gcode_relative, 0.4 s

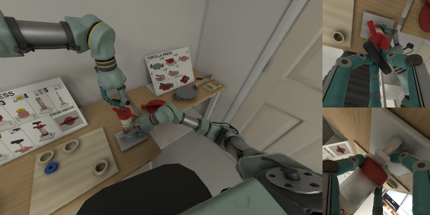R 502 -11 53, 32 72 -62, -92 8 -38, 61, tips 0 -33 146, 31 18 147, -37 28 148. L 497 5 258, 0 -1 -100, 85 -53 1, 12, tips 0 19 146, 7 -9 142, -7 -9 142. Base. Camera 102 -29 573, 68 -25 -69, -35 -94 0

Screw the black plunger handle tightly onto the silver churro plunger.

T1 G91 G1 X0.0 Y0.0 Z0.0 A0.0 B0.0 C0.0 S45.8
T2 G91 G1 X3.1 Y1.1 Z-1.3 A-0.4 B-0.5 C-38.0 S0.0
T2 M100 (index) 3.1 1.3 2.0
T2 M100 (middle) -3.3 -0.6 1.1
